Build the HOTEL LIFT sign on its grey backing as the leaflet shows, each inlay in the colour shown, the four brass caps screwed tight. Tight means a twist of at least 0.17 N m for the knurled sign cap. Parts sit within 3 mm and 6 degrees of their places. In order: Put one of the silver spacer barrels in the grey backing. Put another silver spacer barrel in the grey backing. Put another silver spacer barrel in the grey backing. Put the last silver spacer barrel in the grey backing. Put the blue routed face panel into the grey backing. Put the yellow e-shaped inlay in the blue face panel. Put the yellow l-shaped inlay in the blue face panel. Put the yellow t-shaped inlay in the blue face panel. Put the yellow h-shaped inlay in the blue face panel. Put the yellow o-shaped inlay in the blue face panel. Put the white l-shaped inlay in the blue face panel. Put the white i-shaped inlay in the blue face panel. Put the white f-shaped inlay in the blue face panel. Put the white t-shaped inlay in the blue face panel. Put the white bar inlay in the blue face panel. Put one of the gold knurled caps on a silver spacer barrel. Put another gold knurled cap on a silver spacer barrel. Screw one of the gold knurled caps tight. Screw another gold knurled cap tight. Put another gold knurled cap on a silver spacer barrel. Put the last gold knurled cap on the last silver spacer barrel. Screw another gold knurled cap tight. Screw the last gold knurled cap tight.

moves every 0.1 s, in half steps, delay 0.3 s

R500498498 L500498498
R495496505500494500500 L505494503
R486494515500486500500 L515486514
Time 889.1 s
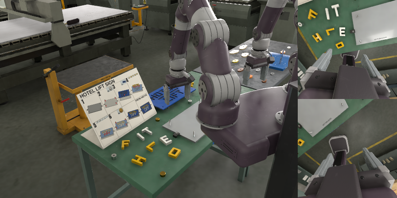C529 R618642534500600500591500540094e626524501 L525653518500600500591500540094e535537482

R470490536500470500500 L530472531
R452486560502452500500 L548458550
R441484576500440500500 L558450562
R433480586500434502500 L563446566
R429480587502432502500 L558450560
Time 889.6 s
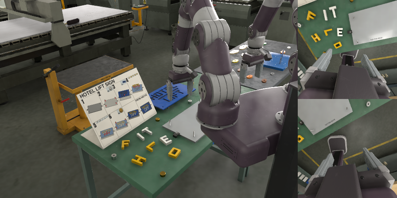C529 R612640542500600500580500560094e623526505 L532648525500600501591500540094e539536482

R431480586502432502500 L550456552
R441482574502440502500 L535468536
R450484560502450502500 L522480520
R463488541502464500500 L512488508
R476492525502478500500 L504494501
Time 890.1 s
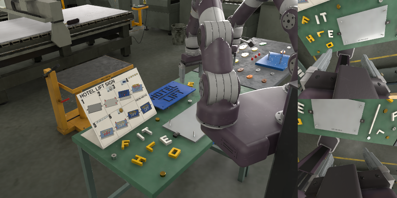C529 R594635566500600499530501595094e614534516 L546635541500600500591500540094e548536485

R488496510502490502500
hold
hold
hold
R500498498500500500500
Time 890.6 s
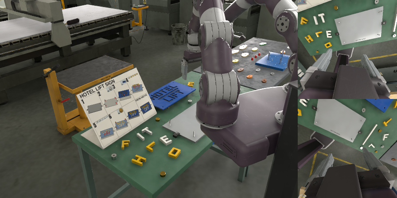C529 R588634573500600500511500599094e611538520 L547634542500600500592500540094e548536485

hold
L499498496
hold
hold
hold
R500502498 L499502496
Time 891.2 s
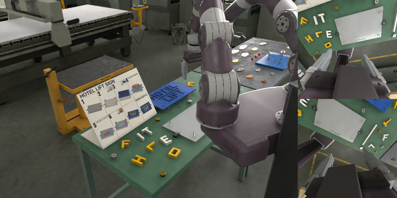C529 R588634573500600500511500599094e611538520 L547634542500600500592500540094e548536485

R500510498e498514502 L500510498e500514502
R502522498e500526502 L500522498e500528502
R502534498e500538502 L501534496e500538502
R500542498e498544502 L502542498e501542504
R499548496e497546505 L500548498e499546506
R499542496e498542502 L499544496e499544504
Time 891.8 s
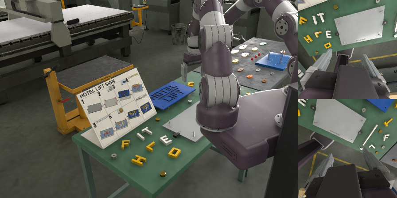C529 R588639573500600500511500599094e611543520 L547639542500600500592500540094e548541485

R500536498e500540502 L499538496e500540502
R500534498e500540502 L500534498e500540502
R499536496e498540502 L500536498e500540502
R499536496e500540502 L500536498e500540502
R500536498e500540502 L500536498e500540502
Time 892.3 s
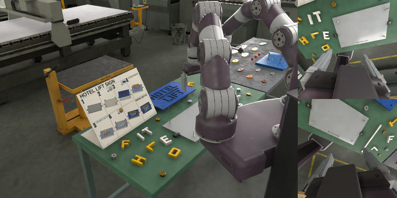C529 R588651573500600500511500599094e611555520 L547651542500600500592500540094e548553486

R500534498e500540502 L499534496e500540502
R502536498e500540502 L499536496e500540502
R502536498e500540502 L500536498e500540502
R500536498e500540502 L502536498e500540502
R500534498e500540500 L502534498e500538502
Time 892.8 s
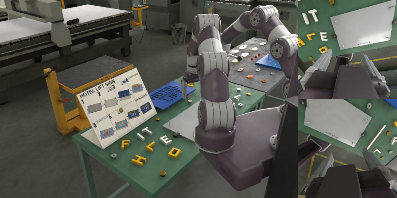C529 R588662573500600500511500599094e611565520 L547662542500600500592500540094e548563486

R499536496e498540502 L500536498e500540502
R500536498e498540502 L499538496e498542502
R500536498e500540502 L500536498e500540502
R500528498e500536498 L500528498e500536500
R500518498e502528498 L499518496e499528496
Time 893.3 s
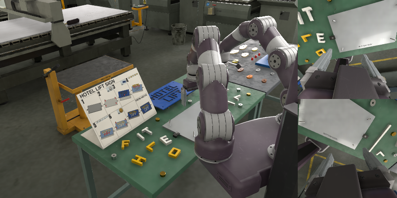C529 R588673573500600500511500599094e611576520 L548673542500600500592500540094e548574486

Re500514498
hold
hold
hold
hold
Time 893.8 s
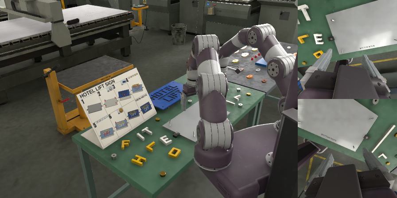C529 R588677573500600500511500599094e611581520 L547677542500600500592500540094e548579485

R510506500500508500460 L489500484
R521516504500520500460 L473500464
R538532509500538500460 L452500440
R556546516500554500487 L434500419
R565554520502562500500 L426502406
R569556522502564500500 L421502401
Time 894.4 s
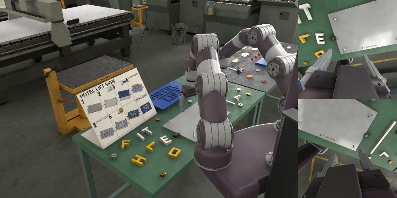C529 R591680574500600500522500598051e613583522 L543677537500600501592500540094e545576481

R561548519502556500500 L418502399
R545536514502544500500 L421502401
R532524510502530500500 L418502397
R519512505502518500500 L418502397
R508506501 L418502397
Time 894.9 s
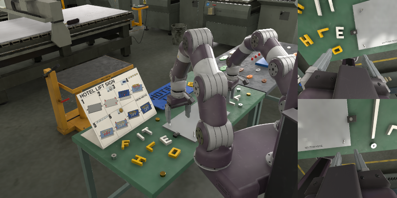C529 R608694580500600500570500572041e621591530 L522678511501600501592499540094e535568466

R502500500500502500500 L419502401
L419502401
R500498498 L419502401
L418502399
L423502402
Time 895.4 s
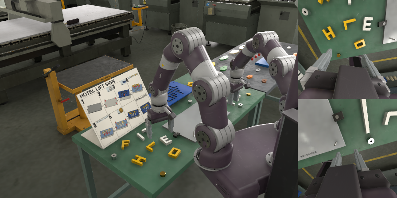C529 R611697581500600500578500563041e622592531 L499679484501600502592499540094e525565452

L431502415
L442502429
L460502450
L476500470
L487498484
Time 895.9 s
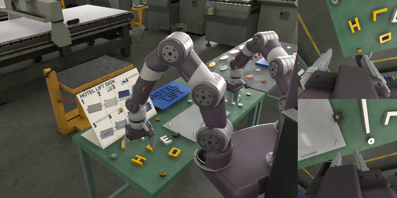C529 R611697581500600500578500563041e622592531 L479680459501600502592499540094e515566442

L497498494498502500500
L502498498
hold
hold
hold
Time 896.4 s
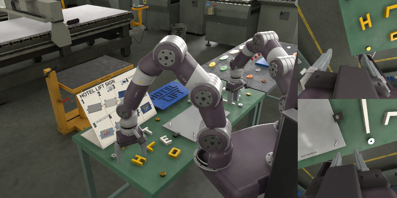C529 R611697581500600500578500563041e622592531 L474680454500600500592500540094e513567440

R502498498
R504498497
L504498499
hold
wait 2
B502498504
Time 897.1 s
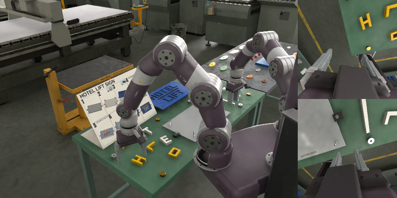C529 R611697581500600500578500563041e622592531 L474680454500600500592500540094e513567440

B508493515
B517487531
B525481545
L501500506 B532476556
B536472564
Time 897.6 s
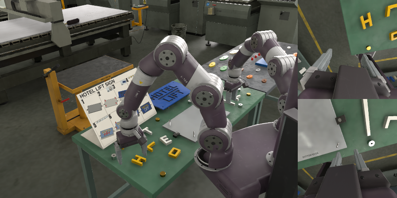C529 R605696585500600501575500567041e618592537 L475680451500600501590500544094e514567441

B538471567
B537473565
B534475561
R499496496 B528479551
B521484538
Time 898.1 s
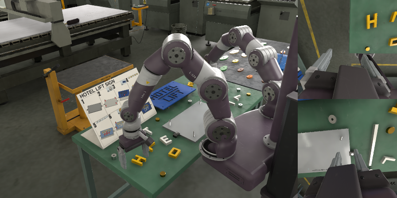C529 R574697608500600500557500582041e598592563 L478680447500600500577500564094e519567445

B512490523
hold
hold
hold
hold
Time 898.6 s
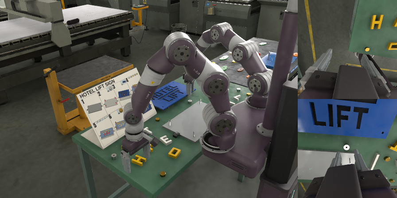C529 R555697615500600500546500589041e585592573 L480680444500600500568500573094e521567447

hold
hold
hold
hold
hold
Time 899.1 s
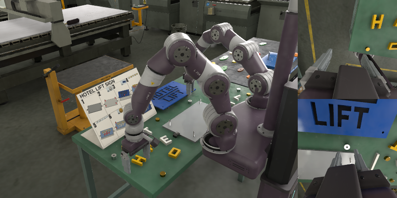C529 R555697615500600500546500589041e585592573 L480680444500600500569500573094e521567447

hold
R502512500
R502528498
R502544498
R502552498
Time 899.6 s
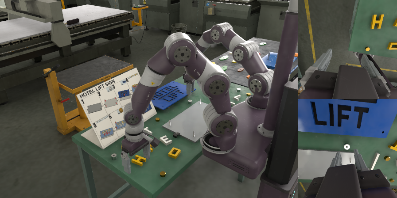C529 R555698615500600500546500589041e585593573 L480680443500600500569500573094e521567447

R502552498
R501546496
R502532498
R502520500
R502510500
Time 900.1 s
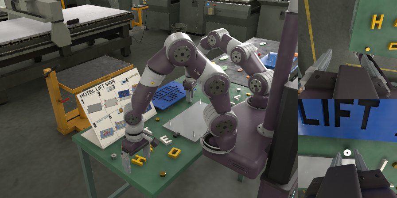C529 R555711614500600500546500589041e582601577 L480680443500600500569500573094e521567447

hold
hold
hold
R502498498500500500460 L502498500500500500460
L502498500500500500460
L502498500500500500460
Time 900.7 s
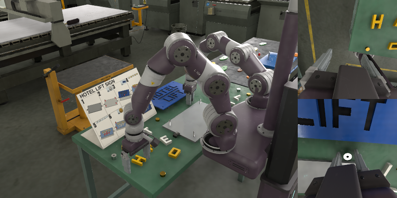C529 R555715614500600500546500589041e581604578 L480680443500600500569500573094e521567447

L502498498500500500486
hold
R502498500
R502488500 L497502507500504500500
R502470500 L490506520500508500500
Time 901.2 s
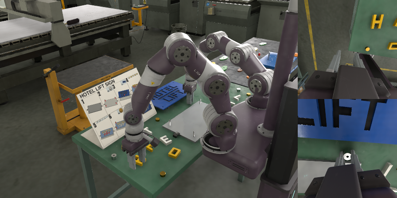C529 R555715614500600500546500589022e581604578 L480680443500600500569500573041e521567447

R499444492500496500500 L475512541500518500500
R490414481500492500500 L459518567500532502500
R473418454500480500500 L449524585502540502500
R454454415498462498500 L442528594502542502500
R439484391498452498500 L439530597502544502500
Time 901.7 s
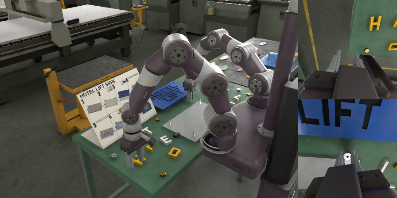C529 R555706613500600501545500590022e583595573 L476683450501600500576500565041e515570451

R434496384498448500500 L437530599502546500500
R436498384498448500500 L439528599502546502500
R436500386498448500500 L441528598502544502500
R438500383498448500500 L451534584502538502500
R436498388498450500500 L464544560502528502500
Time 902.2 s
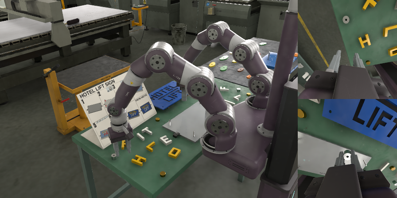C529 R540697589500600501508499600022e574587557 L459691477501600499596499529041e502583466

R442498395498454502500 L480544536503516504500
R451498410498460502500 L493532516503506504500
R466504435498470500500 L500518502
R483514464498484500500 L504506499500500502500
R495516487498494502500
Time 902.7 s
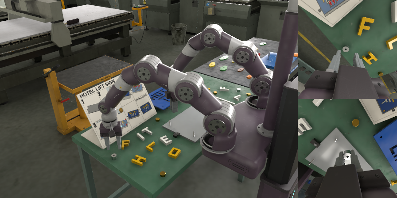C529 R523697559500600501463499593022e565587540 L449702494501600500600499503041e495596475

hold
R502500500
hold
R502498498
R502504498 L500504498
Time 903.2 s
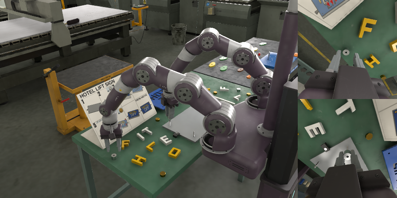C529 R520700553500600500453500588022e563589539 L449703494500600500600500503041e495597475

R502514500 L499514494
R500520500 L499526492
R502520500 L499536492
R502524500 L499536494
R502536500 L502526498
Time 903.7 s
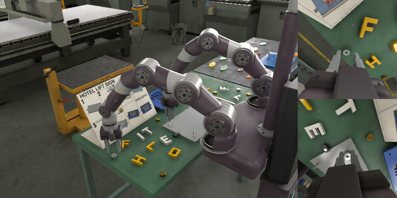C529 R519702552500600500453500588022e561591539 L448706493500600500600500503041e493599475

R502538500 L502512500
R502530500 L504504499
R502518500
hold
hold
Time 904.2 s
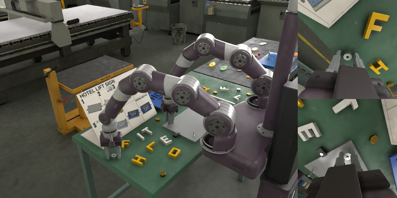C529 R519711552500600500453500588022e558597540 L448713492500600500600500503041e491604475

hold
R502502500500500498519 L500498502500500500460
hold
hold
L504498499
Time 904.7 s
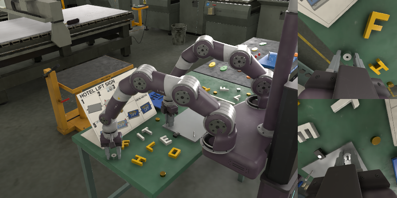C529 R519712552500600500453500588022e558598540 L448713492500600500600500503039e491604476

R504494499 L504494499
R504480499 L504480499
R504462501 L504460501
R518434507 L511430504500502500500
R539420515500504500500 L526412507500504500500
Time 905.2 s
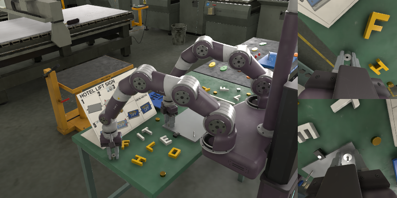C529 R519712552501600500453500588041e558597540 L448713492500600500600500503022e492603475

R575442529500508500500 L563430521500508500500
R605476541500512500500 L600464532500512498500
R617496549500514500500 L617488539500514498500
R617500549500514498500 L619496541500516498500
R617500547500514498500 L619498539500516498500
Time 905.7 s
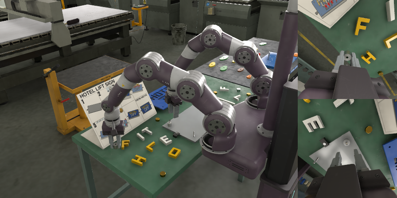C529 R531697557500600500457500590041e571582542 L457696495499600501600501498022e503587476

R621500547500514498500 L621498537500516498500
R620498545502514498500 L619498537500516498500
R619498547502514498500 L619498539502516498500
R619500547502514498500 L619500537502514498500
R619500547502514498500 L619500537502514498500
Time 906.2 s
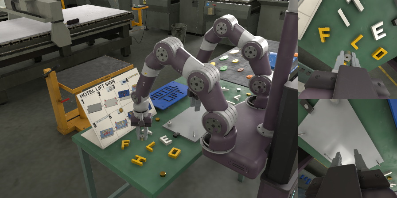C529 R562697570499600499469500595041e588576552 L489695506499600500599501484022e520578484

R619500547501512496500 L619498539501516496500
R619500547501512496500 L617498539499516496500
R618500545502514498500 L615500538500516498500
R618498545502514498500 L612500534502514498500
R620498545501514496500 L601500530502512498500
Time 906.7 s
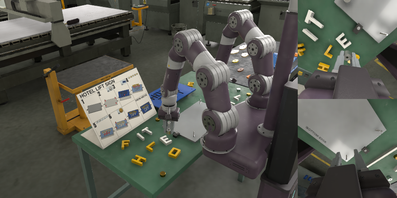C529 R594697583499600500481500598041e607574561 L521695517499600500595501470022e538575492

R614502544501514496500 L582502523501512496500
R592516534499510496500 L550510515
R563530523501508496500 L519516505
R535532512502504498500 L504512501
R511526502
